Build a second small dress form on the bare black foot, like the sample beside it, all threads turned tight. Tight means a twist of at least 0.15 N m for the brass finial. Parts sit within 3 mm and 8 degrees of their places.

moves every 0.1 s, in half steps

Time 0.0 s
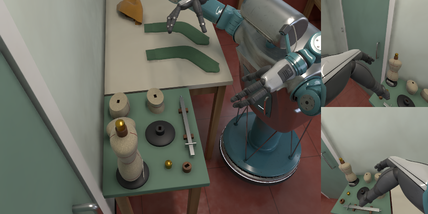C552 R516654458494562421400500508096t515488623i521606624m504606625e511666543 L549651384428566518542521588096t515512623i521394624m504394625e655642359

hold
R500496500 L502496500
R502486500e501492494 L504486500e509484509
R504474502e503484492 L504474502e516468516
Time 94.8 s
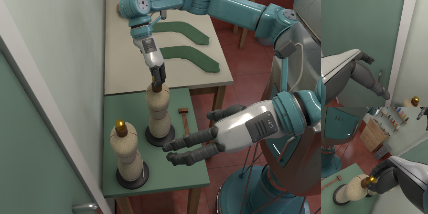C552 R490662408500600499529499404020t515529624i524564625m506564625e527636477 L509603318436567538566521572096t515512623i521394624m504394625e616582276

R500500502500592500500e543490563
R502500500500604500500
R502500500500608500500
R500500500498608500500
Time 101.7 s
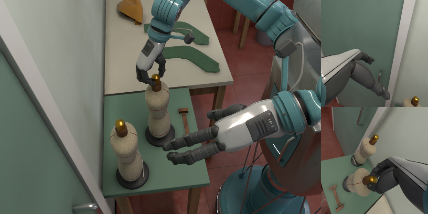C552 R489662409520597511413523456020t515529624i524563626m506564625e535615479 L509603318436567538566521572096t515512623i521394624m504394625e616582276

R500500500500560500500t502514496
R500500500500486500500 L500500500
hold
hold
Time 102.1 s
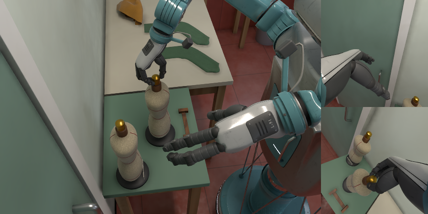C552 R489662408520598509410522463020t516529624i524564626m506564625e535615479 L509603318436567538566521572096t515512623i521394624m504394625e616582276

hold
hold
Rt501513497i499493498m500494498
Rt500511497m500495498
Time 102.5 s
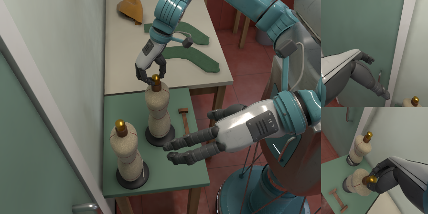C552 R489662408520598509410522463020t516529624i524564626m506564625e535615479 L509603318436567538566521572096t515512623i521394624m504394625e616582276

R500500500500506500500i499494498
R500500500500524500500t500510497m500496498
R500500500500548500500e502476484
R500500502500574500500
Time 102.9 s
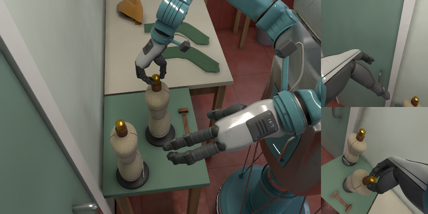C552 R489662408522597504404522485020t514529624i524563625m507564625e535613477 L509603318436567538566521572096t515512623i521394624m504394625e616582276

R500500502500594500500t502513497i499494498m500494498
R500500502500606500500t503515496i498493498m500493498
R500500502500612500500e489468440
R502500502500614500500
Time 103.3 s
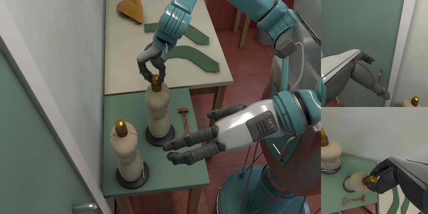C552 R489662408519597487420523556020t515529624i524563625m507564625e533607468 L509603318436567538566521572096t515512623i521394624m504394625e616582276

R504500502500614500500
R504500502500614500500e487486440
R502500500502612500500
R502500500502606500500e496484445
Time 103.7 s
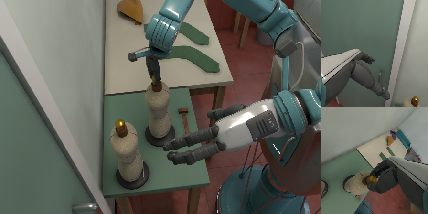C552 R489662408504597478485522596020t515529624i523563625m507564625e530604456 L509603318436567538566521573096t515512623i521394624m504394625e616582276

R502500500500594500500t502513496i499493498e499484454
R502500500500572502500
R502500500500548500500e500494480
R500500500500524500500
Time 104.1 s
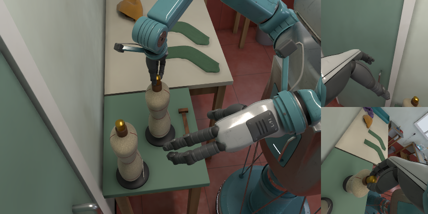C552 R490662408494597478530522593020t515529624i524563625m507564625e530601449 L509603318436567538566521572096t515512623i521394624m504394625e616582276

hold
hold
R500500500500500500500t502513497
R500500500500498500500t501506499i500497499m500497499
R500500500500492500500t500499500i500501500m500501500
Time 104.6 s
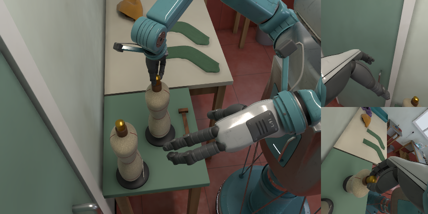C552 R489662408494597479530522593021t515528624i524564625m507564625e530601448 L509603318436567538566521572096t515512623i521394624m504394625e616582276

R498500500500474500500
R498500500500452500500t500499500i500502500m500502500
R498500500500426500500t500498500i500502500m500502500
R498498502500406500500t500497500i500503500m500504500e514492538
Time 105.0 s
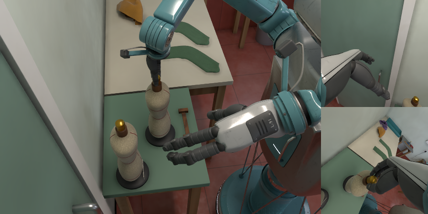C552 R489662408503597478491522597026t515526624i524566626m507567625e531601451 L509603318436567538566521572096t515512623i521394624m504394625e616582276

R496498500500394500500t500497500
R496500500500390500500t500499500i500503500
R498500500498388500500t500499500e515512564
R498500500498386500500
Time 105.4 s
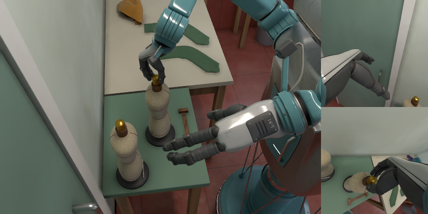C552 R489662408518597486424523561030t515524624i524570626m507570625e534602462 L509603318436567539566521572096t515512623i521394624m504394625e616582276

R500498498500386500500
R500500496500386500500e510530557
R498502496500386500500
R500502498500386500500
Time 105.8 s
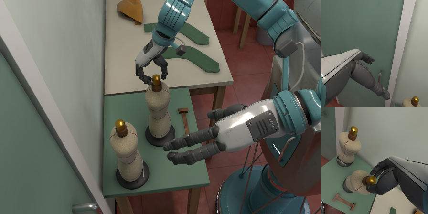C552 R489662408522597504403522486031t515524624i524570626m507570625e536608474 L509603318436567538566521572096t515512623i521394624m504394625e616582276

R500500498500386498500e500542536
R500500498500386498500
R502500498500386500500
R502500498500386500500e482532496
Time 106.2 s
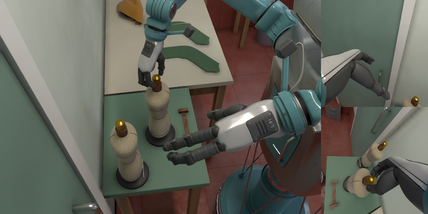C552 R489662408513597519444523420031t515524624i524570626m507570625e534617479 L509603318436567538566521572096t515512623i521394624m504394625e616583276

R502500500500386500500
R502500498500384500500
R504502500500384500500
R504502500500384500500e469518452
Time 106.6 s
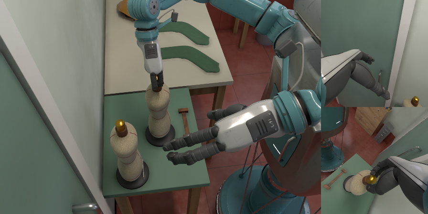C552 R489662408495597522520523405031t515524624i524570626m507570625e529623474 L509603318436567538566521572096t515512623i521394624m504394625e616582276

R502500500500386500500
R502500500500386500500 L500500500
R502502502502392500500e476506443
R502500502502404500500
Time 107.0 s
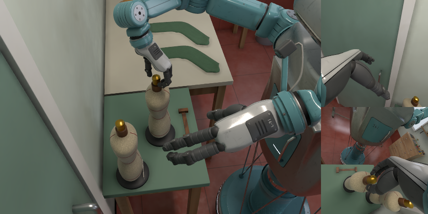C552 R489662408481597512582523447031t515524624i524570626m507570625e523626463 L509603318436567538566521572096t515512623i521394624m504394625e616582276

R500498502500426500500e490492463
R500500500500448500500e499480476
R500500500500472500500
hold
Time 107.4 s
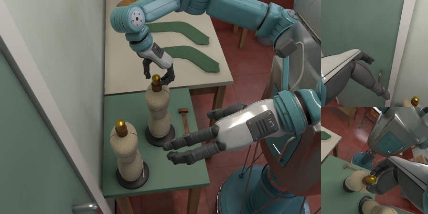C552 R489662408478598505595522476031t515524624i524570626m507570625e522623457 L509602318436567538566521572096t515512623i521394624m504394625e616582276

R500502502
hold
hold
R500500500500502500500t500505500i500494500m499494500
R500500500500506500500
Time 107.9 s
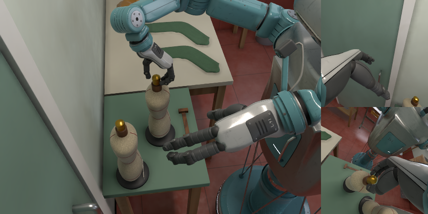C552 R489662408478598505595522476029t515525624i524569626m507569626e522623457 L509603318436567538566521572096t515512623i521394624m504394625e616582276

R500500500500508500500i500494500m500494500
R500500500500510500500t501500500i500498499m500499499
R500500498500526502500t501509498i499495498m500496498
R500500498500548502500t502518494i498492497m499492496
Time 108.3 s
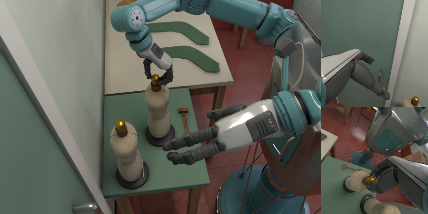C552 R489662408479597508591523466022t515527624i524564625m506565625e522623459 L509603318436567538566521572096t515512623i521394624m504394625e616582276

R498500498500574500500t502519494i498492498m500491497e512494536
R498500500500594500500t502514496i499493498m500493497
R498500500500608500500t502514496e526488555
R498500500500614500500t502515496m499492497
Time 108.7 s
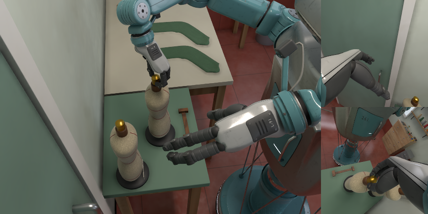C552 R489662408487597519554523419020t515529624i524563625m506564625e526622468 L509603318436567538566521572096t515512623i521394624m504394625e616582276

R496500500500616500500t502517495i499492498m499491497e534476552
R496500500500616502500t502518494
R498500500500616502500t502519494i498491497
R498500502498616500500t502518494i498492497
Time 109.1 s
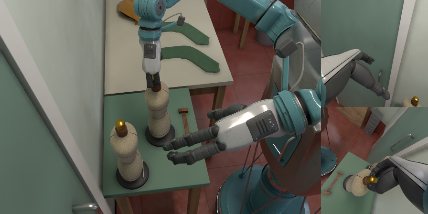C552 R489662408505597523476523406019t514529624i524563625m506564625e533617477 L509602318436567538566521572096t515512623i521394624m504394625e616582276

R498500502498616500500t503517495e529460513
R498500502500610500500
R500500502500584500500
R498500502500558500500e509472489
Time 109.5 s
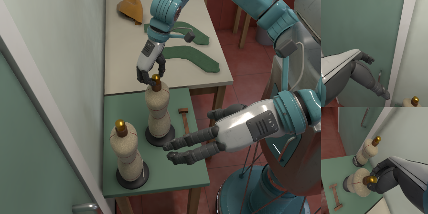C552 R489662408518597513419523446019t515529624i523563625m506564625e537610478 L509603318436567538566521572096t515512623i521394624m504394625e616582276

R498500502500542500500t502514496i499494498m500493497
R500500500500492500500t501511497i500495499m500495498
hold
hold
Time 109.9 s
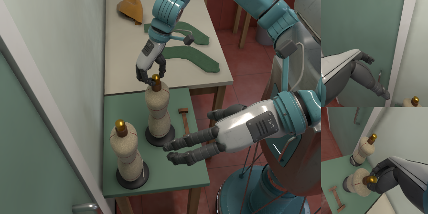C552 R489662409519597512416522451020t515529624i524564625m506564625e538609478 L509603318436567538566521572096t515512623i521394624m504394625e616582276

hold
hold
hold
R500500500500526500500
